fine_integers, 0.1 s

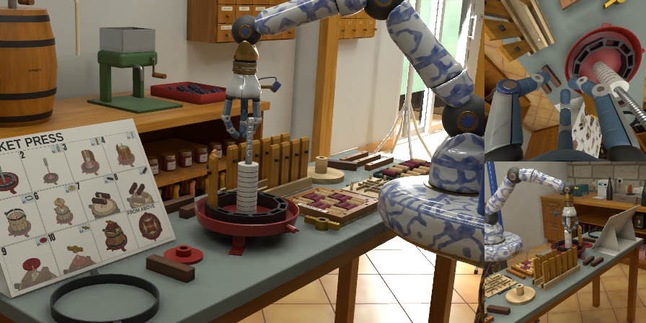R 539 234 221, 1 1 -100, -52 85 0, 26, tips 0 -36 147, 12 7 147, -12 7 147. Base. Camera -416 1544 572, 57 -78 -25, -80 -59 4
53888,23412,22150,-8505,30101,50,2582,0,-3563,14654,1160,695,14663,-1164,698,14671,0,0,0

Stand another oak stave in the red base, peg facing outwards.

54251,21046,21824,-4244,31075,40,2543,0,-3503,14648,1161,669,14716,-1172,696,14698,2,0,0
